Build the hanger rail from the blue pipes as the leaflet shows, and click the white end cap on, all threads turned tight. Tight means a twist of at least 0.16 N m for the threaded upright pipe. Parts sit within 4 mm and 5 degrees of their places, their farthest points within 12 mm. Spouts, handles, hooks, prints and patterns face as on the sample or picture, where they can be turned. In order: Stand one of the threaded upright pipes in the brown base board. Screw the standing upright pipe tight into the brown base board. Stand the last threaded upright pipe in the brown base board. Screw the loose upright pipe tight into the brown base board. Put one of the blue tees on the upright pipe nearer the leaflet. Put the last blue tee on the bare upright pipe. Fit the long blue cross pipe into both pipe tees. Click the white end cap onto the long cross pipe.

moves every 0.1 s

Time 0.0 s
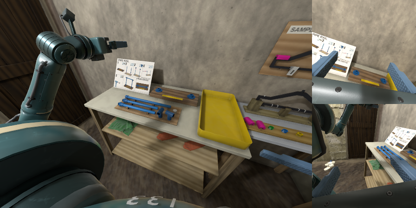C536 R555560275419511558553472580110e584612198 L457514383536508593593489465110e397569308 E532536

hold
R500498500 L500498500
R500492500e500492500 L500492500e500492500
R500484500e499484499 L500484500e500484500
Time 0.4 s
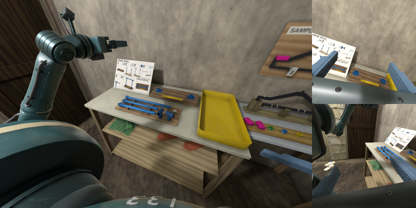C536 R555559275419511558553472580110e584613198 L457513383536508593593489465110e397570308 E532536

R500478500e500479500 L500478500e500479500
R500474500e504477503 L500474500e499474501
R500475500e504477503 L500475500e499474501
R500478500e501479500 L500478500e500478500
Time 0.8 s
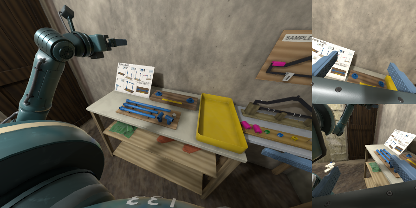C536 R555558275419511558553472580110e586613199 L457512383536508593593489465110e397568309 E532536

R500479500e500479500 L500479500e500480500
R500479500e500479500 L500479500e500479500
R500480500e499480500 L500480500e500480500
R500481500e499480499 L500480500e500481500
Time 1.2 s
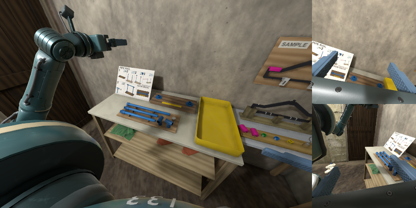C536 R555558275419511558553472580110e586613199 L457512383536508593593489465110e397568309 E532536

R500481500e498480499 L500481500e500481500
R500485500e495481496 L500485500e501485498
R500491500e494487496 L500491500e501492498
Re497495498
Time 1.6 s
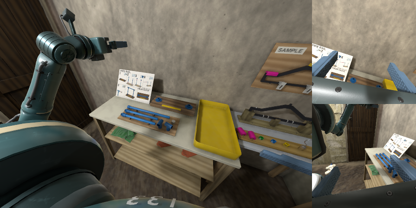C536 R555560275419511558553472580110e584612198 L457514383536508593593489464110e398569308 E532536

hold
L500500500
hold
hold
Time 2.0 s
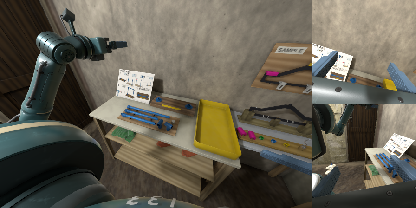C536 R555560275419511558553472580110e584612198 L457514383536508593593489465110e398569308 E532536

B501501502
B505504508
B509509517
B514514525
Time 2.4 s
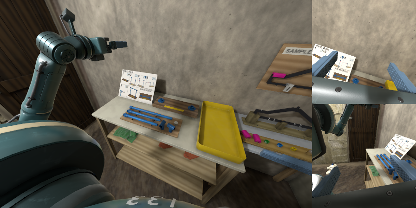C536 R555560275419511558553472580110e584612196 L457514382536508593593489465110e398569309 E532536

B518518533
B522521541
B526525548
B529529554
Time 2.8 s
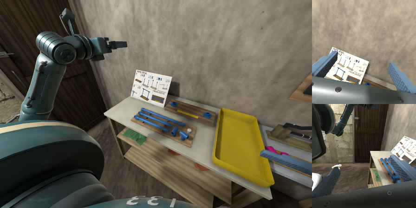C536 R555560275419511558553472580110e584612194 L457513382536508593593489465110e399569308 E532536

B532533560
B534535564
R499500500 B535537567
B537539571
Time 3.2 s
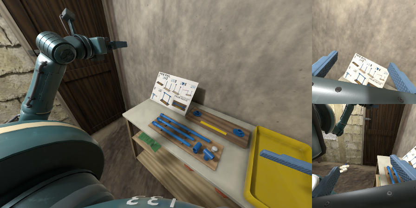C536 R555560275419511558553472580110e583612193 L457514382536508593593489464110e400569308 E532536

B538540574
B539540574
B539541574
B539541574
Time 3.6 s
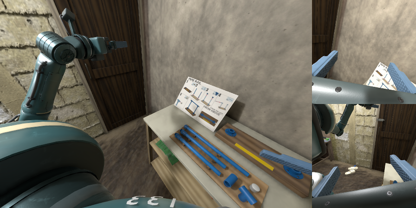C536 R555560275419511558553472580110e583612193 L457514382536508593593489464110e400569308 E532536

B538540573
B536538570
B534536566
B533534562
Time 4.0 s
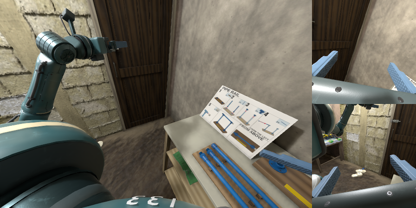C536 R555560275419511558553472580110e584612193 L457514382536508593593489464110e400569308 E532536

B530530556
B527527550
B523523543
B519519536
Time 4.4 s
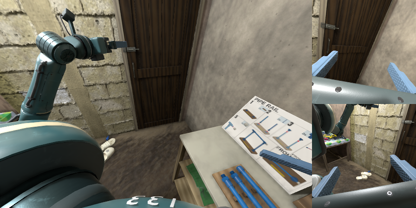C536 R555560275419511558553472580110e584612198 L457514382536508593593489464110e398569308 E532536

B515515529
B511510520
B507506512
hold
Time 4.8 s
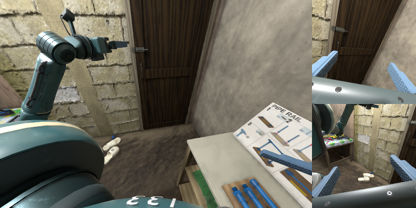C536 R555560275419511558553472580110e584612197 L457514383536508593593489464110e398569308 E532536

hold
hold
hold
hold
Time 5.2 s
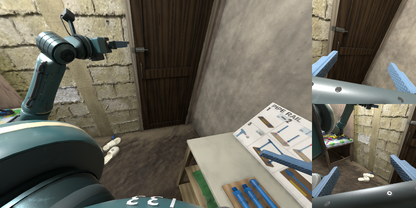C536 R555560275419511558553472580110e584612198 L457514382536508593593489465110e397569308 E532536

hold
E491500
E471500
E443501
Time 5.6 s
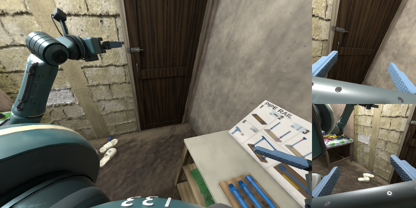C536 R552560278416511553548472583110e586612203 L447514379530508595595489471110e393569301 E529536

E412501
E384501
E360501
E345501
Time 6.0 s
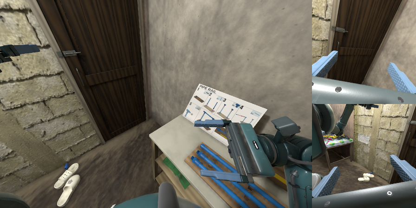C536 R524560296401511506502472596110e590612247 L384514335481508598597489520110e373569240 E500536

E336502
E338502
E348502
E365501
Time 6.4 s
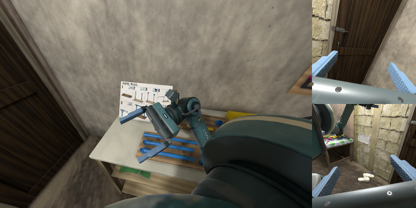C537 R478560295420511441441472575110e561612299 L346513236423508563563489577110e398569156 E460537

E389501
E420501
E452500
hold
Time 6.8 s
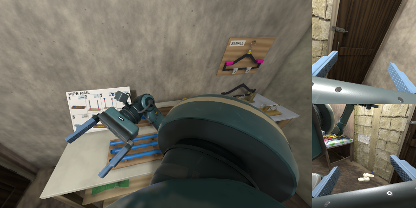C537 R459560284444511418419472551110e535612315 L354513183406508534533489594110e429569125 E441537

hold
hold
hold
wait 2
R496506504502496500460
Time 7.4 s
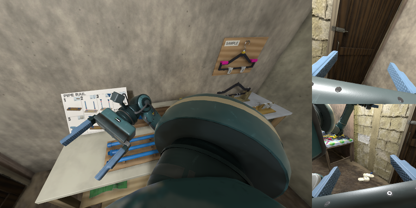C537 R458560283445511417418472550110e534612315 L355513180406508533532489594110e431569124 E440537

R492513509504492500460
R487522516509487501460
R484530520515484502460
R489534519522485502460
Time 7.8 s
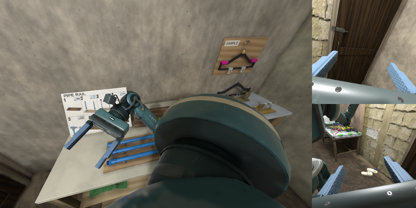C537 R453569289460522411412465531080e527609323 L355513180406508533532489594110e431569124 E440537

R495534515528488503464e491479532
R499533512531489504500e500474536
R499533512531490504500e504470537
R498533514531490504500e502472531
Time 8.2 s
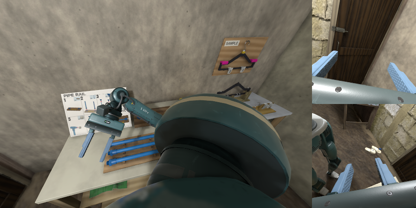C537 R452581294472553420411455501049e525598337 L355513180406508532532489594110e431569124 E440537

R498532514531491504500e500473526
R498531514531491504500e497478520
R498530515531490504500e495484514
R498529516531490504500e495482514
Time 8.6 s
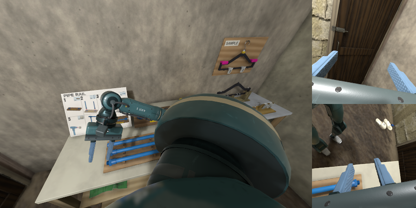C537 R451597301478585453417458463044e524589346 L355513180406508532532489594110e431569124 E440537

R497529516531490505500e495485511
R498528517530489505500e495493505
R499527517529489505500
R501525517526487506500
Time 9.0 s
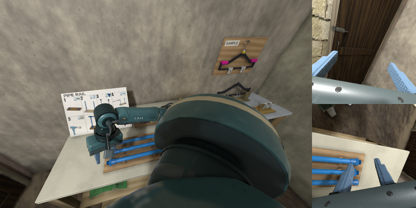C537 R450609308477597491428477435044e522584349 L355513180406508532532489594110e431569124 E440537

R504524517523485507500
R508524517519482508500
R512523517515479509500
R517522517512476509500
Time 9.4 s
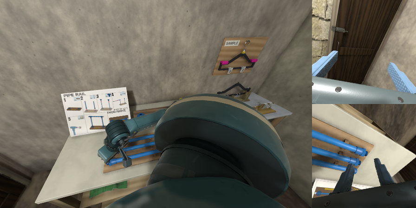C537 R453620316465593512451492413044e534580351 L355513180406508533532489594110e431569124 E440537

R520521516508474509500
R523521516505472509500
R525521516503470509500
R526520515502470508500
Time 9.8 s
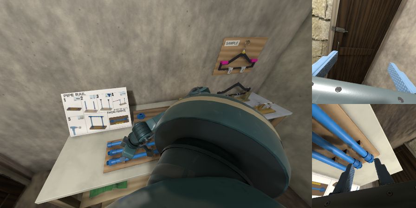C537 R463629323450587502491497400044e555561354 L355513180406508533532489594110e431569124 E440537

R524518514502472508500
R518513511501479506500
R511508507501486504500
R505504503
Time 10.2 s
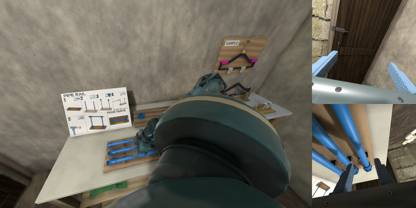C537 R471635328445583488521500402044e561548354 L355513180406508533532489594110e431569124 E440537

R502501500500498501500
hold
R499500500
hold
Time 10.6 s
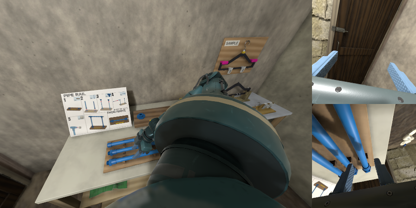C537 R472635329444582486525501403044e561547354 L355513180406508533532489594110e431569124 E440537

hold
R500504501
R500510502
R501517503501500499500
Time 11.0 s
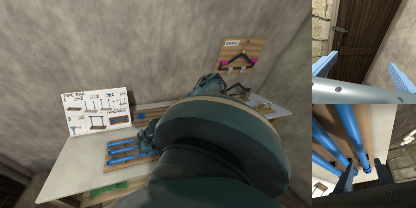C537 R472637329444582486525501403044e561549354 L355513180406508533532489594110e431569124 E440537

R501522504501501499500
R500524503
R500521501
R500515500
